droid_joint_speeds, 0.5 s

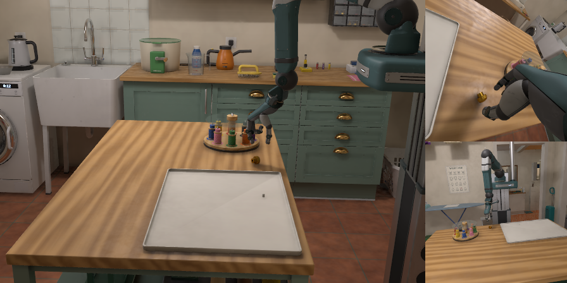R joints 23 60 124 -31 7, 438 -138 950, -13 14 -98, 86 -47 -18, 30, tips 15 16 124, 15 78 125, 6 44 74. Torso joints 911. Base. Camera 399 1516 1469, 12 -94 -31, -99 -13 2

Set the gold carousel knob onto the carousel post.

[0.09, 0.37, 0.14, -1.07, 0.97, 0.69, 0.000, 0.000, 0.000, 0.000, 0.000, 0.000, 0.000, 0.000, 0.000, 0.000, 0.000, 0.000, 0.000]
